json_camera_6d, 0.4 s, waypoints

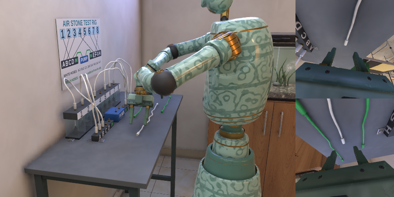R 52 -15 1636, 14 71 69, -96 -7 27, 54. L -42 104 1228, -11 97 -21, 98 7 -21, 54. Base. Camera 1304, 0 -96 -28
{"right": {"position": [0.052, -0.015, 1.636], "rotation": [-0.240, 0.704, -0.669, -0.961, -0.075, 0.266], "gripper": 0.054}, "left": {"position": [-0.042, 0.104, 1.228], "rotation": [0.186, 0.224, 0.957, 0.976, 0.072, -0.206], "gripper": 0.054}, "base": [0.000, 0.000, 0.000]}

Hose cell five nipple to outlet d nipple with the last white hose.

{"right": {"position": [0.053, -0.011, 1.636], "rotation": [-0.226, 0.714, -0.663, -0.964, -0.066, 0.257], "gripper": 0.054}, "left": {"position": [-0.042, 0.107, 1.231], "rotation": [0.196, 0.242, 0.950, 0.974, 0.066, -0.218], "gripper": 0.054}, "base": [0.000, 0.000, 0.000]}
